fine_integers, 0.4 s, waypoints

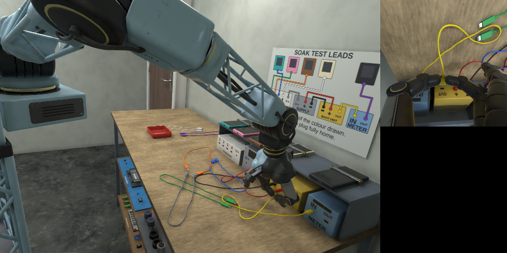R 513 -608 71, 33 -3 -94, 33 94 8, 8, tips 0 -18 159, 30 95 176, 0 13 161, -30 95 176. Base. Camera -140 -821 489, 71 63 -32, 68 -73 7
51334,-60811,7098,4925,27654,401,787,0,-1809,15861,3034,9465,17592,0,1308,16089,-3034,9508,17591,0,0,0

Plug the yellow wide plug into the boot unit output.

55372,-61626,4294,4512,27687,400,0,0,-1009,15261,3034,9451,17641,0,108,15489,-3034,9308,17691,-1,-1,-1
